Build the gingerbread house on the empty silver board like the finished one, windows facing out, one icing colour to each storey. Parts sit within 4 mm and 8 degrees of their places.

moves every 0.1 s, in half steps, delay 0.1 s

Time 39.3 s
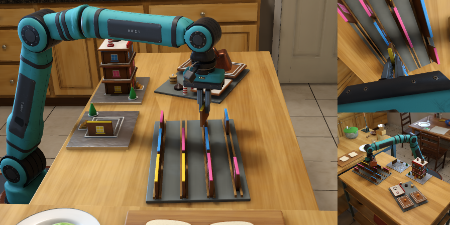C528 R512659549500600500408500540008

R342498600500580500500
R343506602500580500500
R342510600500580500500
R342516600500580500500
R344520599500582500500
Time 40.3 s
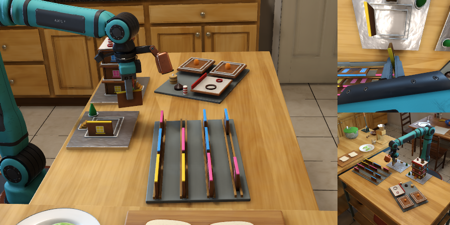C528 R453665585501600500490500599008

R404556563501530502500
R434554543
R459548525500508500500
R477534513
R489522505
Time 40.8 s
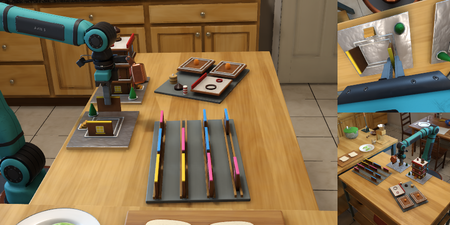C528 R438675595500600500507500600008

hold
hold
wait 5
R498498499
hold
hold
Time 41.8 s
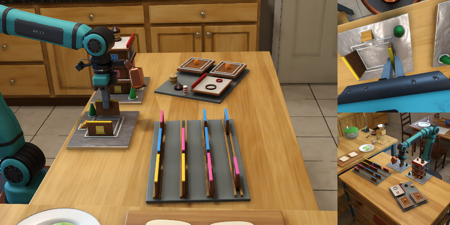C528 R437677595500600500508500600008

hold
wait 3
R498502501
R498506501
R498510501
R498512501
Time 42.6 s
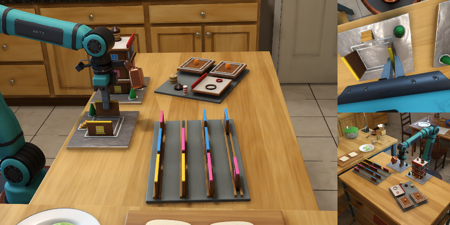C528 R437678595500600500508500600008

R500514500
R500514500
R500512500
hold
hold
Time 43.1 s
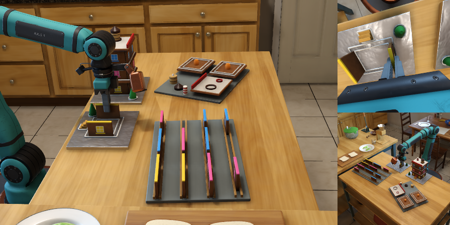C528 R437681595500600500508500600008

hold
R498498501500500500521
hold
hold
hold
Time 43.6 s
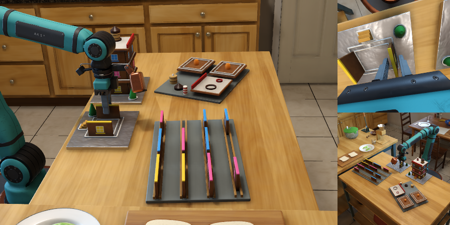C528 R437681595500600500508500600029

hold
hold
R498496501
R498480499
R499458496
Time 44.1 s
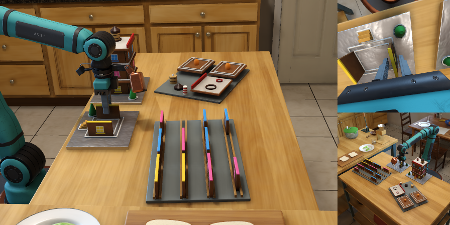C528 R437681595500600500508500600029

R509424481500506500500
R525402459500514500500
R550404422500532500500
R571424389500550500500
R587456361500566500500
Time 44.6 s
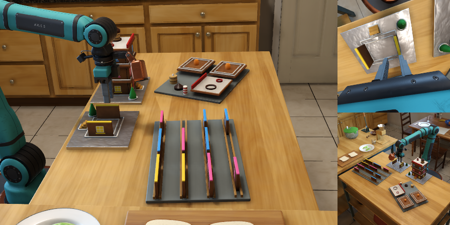C528 R443666586500600500520500598029

R595482346500574500500
R598500341500578500500
R598508341500580500500
R599512338498582501500
R599514338498582501500
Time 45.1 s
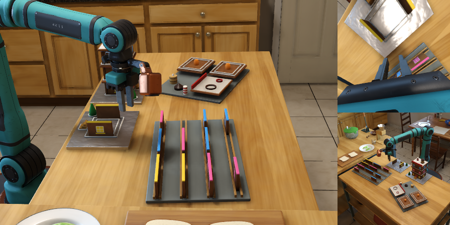C528 R462664557500600501565499576029

R599516338498582501500
R600516340498580501500
R600516340498580501500
R600516340498580501500
R599518343498576501500
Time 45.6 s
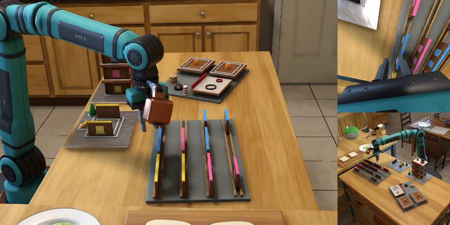C528 R482667527500600501595500533029

R595518350498568499500
R583518368498550499500
R570518387498534499500
R554516415
R538514438
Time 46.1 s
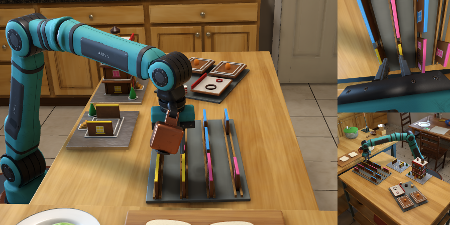C528 R498671502500600500600500500029

R523512464500504500500
R511508482
R505506494
hold
hold
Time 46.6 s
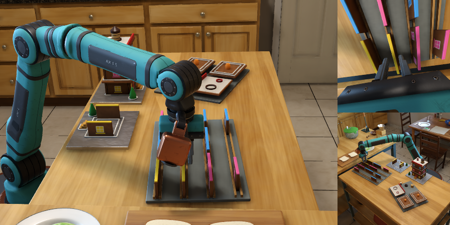C528 R501673497500600500600500498029

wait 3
R499496504
hold
hold
R499512504
R499530504
R499544504
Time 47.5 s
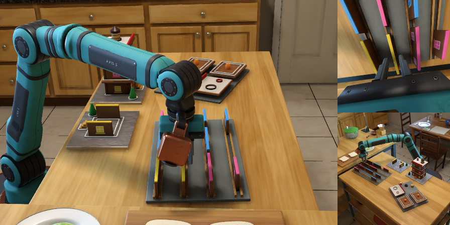C528 R501674497500600500600500498029

R499548502
R499538502
R499524502
R499510502
hold
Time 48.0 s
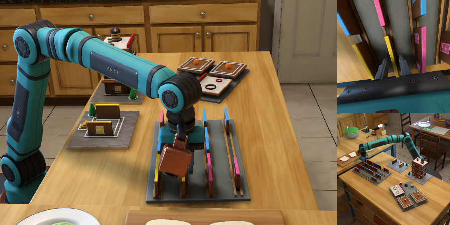C528 R501682498500600500600500498029

hold
hold
R499498502500500500480
hold
hold
hold
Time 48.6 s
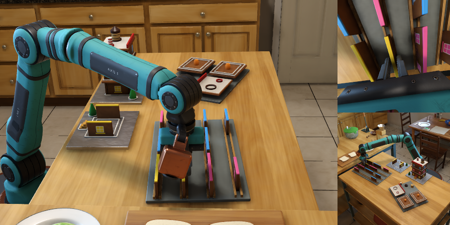C528 R501682498500600500600500498008

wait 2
R499484502
R499466502
R497434503
R492406509
R482378522
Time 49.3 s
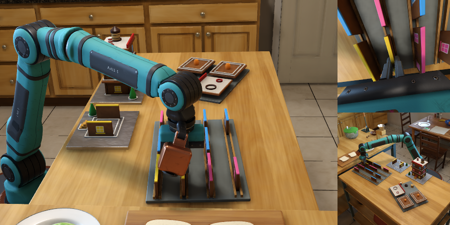C528 R501677498500600501600500498008

R464364540
R439376569
R417400592500502500500
R399434614
R388460626
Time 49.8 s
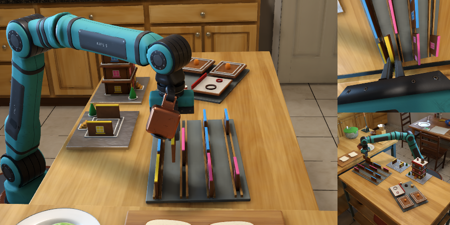C528 R492655508500600500600500498008

R381478632500502500500
R380486635500502500500
R380488635
R379488633500504500500
R379488633
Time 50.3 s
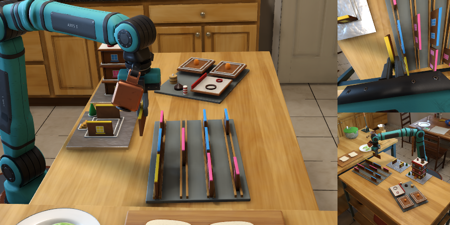C528 R469651532500600500600500496008

R379488633
R380488635
R379490633500502500500
R380490635
R381494630
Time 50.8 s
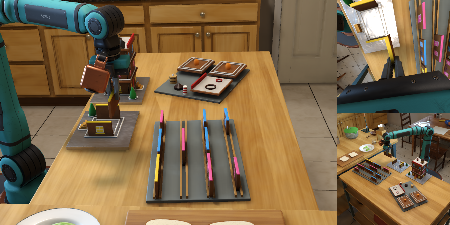C528 R446650557500600500600499494008

R387516624501502502500
R398546610
R420584587
R442612564
R464618538502502499500
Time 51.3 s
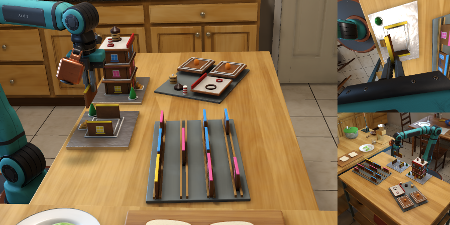C528 R427657578500600499600500493008

R480610523
R488586510
R494562506500500500500
R496538501
R498522501
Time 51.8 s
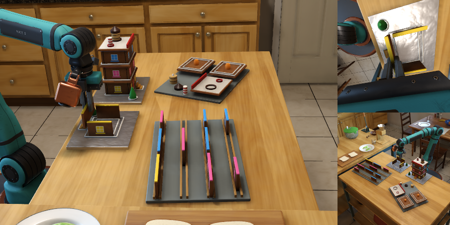C528 R423675582500600500600500493008

hold
hold
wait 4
R498498499
hold
hold
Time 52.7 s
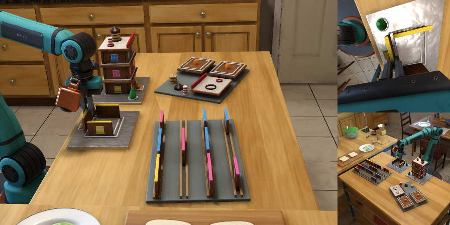C528 R423678581500600500600500493008

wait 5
R500500500
R502504501
R504508501
R506510500
R506512500
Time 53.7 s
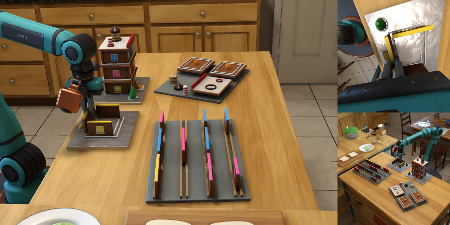C528 R424679581500600500600500493008

R504512499
R500512500
R498510501
hold
hold
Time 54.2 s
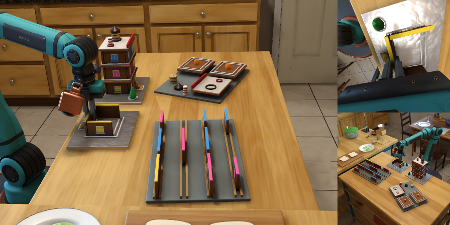C528 R424681581500600500600500493008

hold
hold
R498498501500500500521
hold
hold
hold
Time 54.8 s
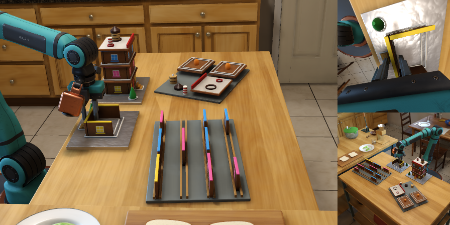C528 R424681581500600500600500493029

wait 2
R498478501
R501456498
R509422483
R524400461
R551404426
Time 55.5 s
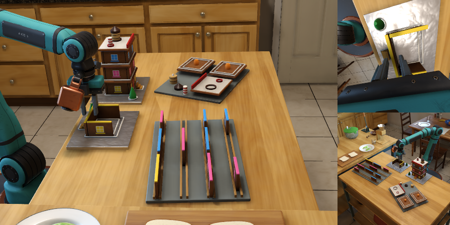C528 R426673579500600500600500493029

R574424392500498500500
R593458365
R601486350500496500500
R604504345
R605512343500496500500
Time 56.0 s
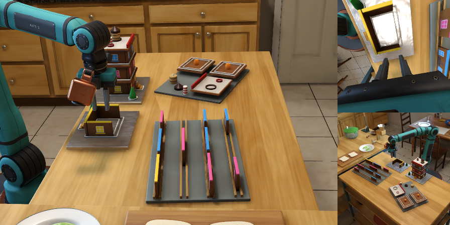C528 R442664556500600501600500494029

R605514343498496499500
R607516342498496499500
R607516342498496499500
R605518343
R604518347
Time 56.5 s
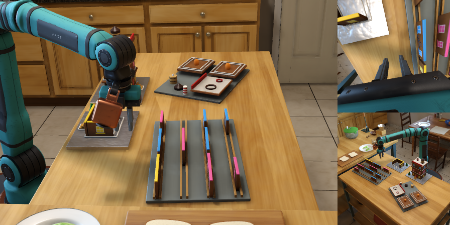C528 R463667527500600500600500497029

R598520353500498500500
R588520371
R575520389
R559518417498498499500
R541514442
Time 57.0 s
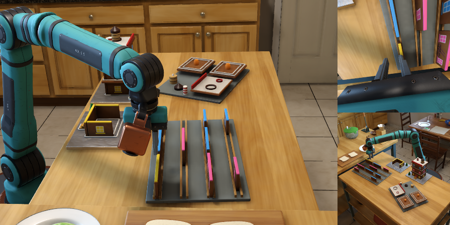C528 R480671502499600501600501498029

R525512465
R511510482
hold
hold
hold
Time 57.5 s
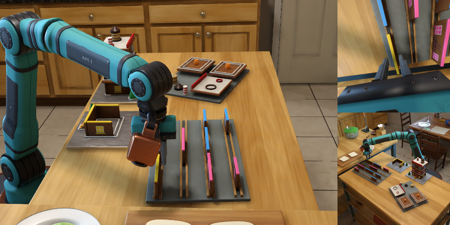C528 R484673497500600500600500498029

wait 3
R499496504
hold
hold
R499514502
R499530502
R499544502
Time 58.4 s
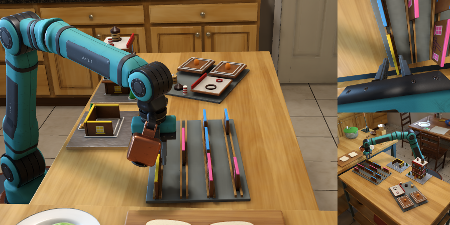C528 R484675498500600500600500498029

R499548502
R499538502
R499524502500502500500
R499512502
hold
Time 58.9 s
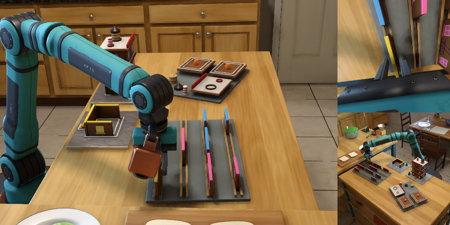C528 R484682498500600500600500498029

hold
hold
hold
R499496502500500500479
hold
hold
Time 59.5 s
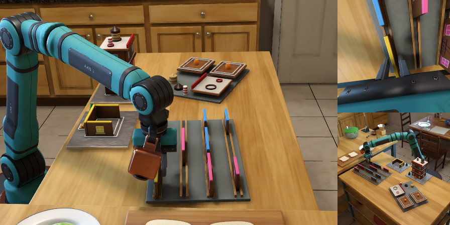C528 R484682498500600500600500497007

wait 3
R499482502
R499464502500498500500
R496434507500490500500
R494408514500480500500
R488394531499456498500
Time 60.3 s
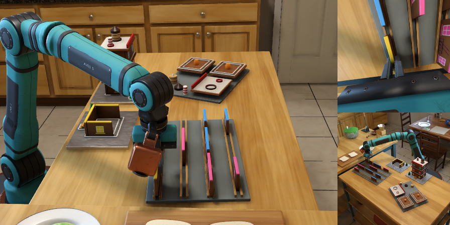C528 R484677498500600500600500500008

R481392548500434500500
R473410563500416500500
R470428572500406500500
R466450581500402500500
R465468586500400500500
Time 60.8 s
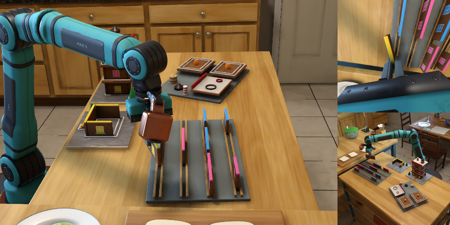C528 R480660507500600500590500544008

R462482589500400500500
R462490589500400500500
R463498591500398500500
R463504591502398499500
R463510591502400499500
